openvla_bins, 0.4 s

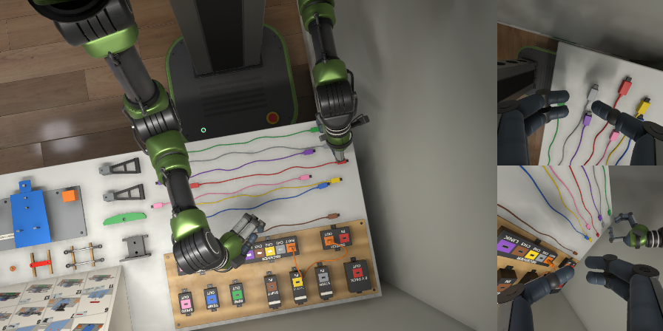R 22 155 1238, 63 -33 71, 21 -80 -56, 14, tips 0 -16 130, 12 15 131, -12 15 130. L 212 -76 1375, -2 3 100, 34 94 -2, 28, tips 0 23 129, 12 -22 130, -12 -22 130. Base. Camera 1401, 0 -8 -100

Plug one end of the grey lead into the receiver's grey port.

128 128 128 128 128 128 28 128 128 128 128 128 128 128 128 128 133 140 127 122 130 128 38 128 126 129 128 131 128 128 131 128 128 128 128
